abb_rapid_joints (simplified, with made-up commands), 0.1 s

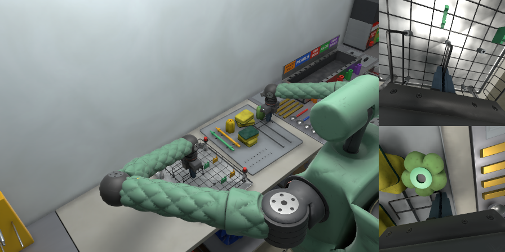R joints 57 62 -75 86 75 -74 27, 778 -536 829, 0 0 -100, -4 -100 0, 3. L joints 85 37 -111 106 82 -69 -18, 696 111 881, -6 0 -100, -100 -1 6, 3. Torso joints 788. Base. Camera -216 740 2171, 62 -43 -66, -61 -79 -6
T_ROB_R: MoveAbsJ [56.8,61.5,-74.9,86.2,75.0,-74.2,26.9], v10, fine, tool0;
T_ROB_R: g_MoveTo 2.9;
T_ROB_L: MoveAbsJ [85.2,37.0,-110.9,106.2,81.8,-69.4,-18.4], v10, fine, tool0;
T_ROB_L: g_MoveTo 3.2;
Set_torso [788.3];
Set_base [0.0,0.0,0.0];

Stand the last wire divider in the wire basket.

T_ROB_R: MoveAbsJ [57.5,64.3,-73.1,90.8,73.8,-73.1,28.6], v300, fine, tool0;
T_ROB_R: g_MoveTo 0.0;
T_ROB_L: MoveAbsJ [84.6,36.7,-110.8,105.2,83.2,-69.7,-19.5], v40, fine, tool0;
T_ROB_L: g_MoveTo 0.0;
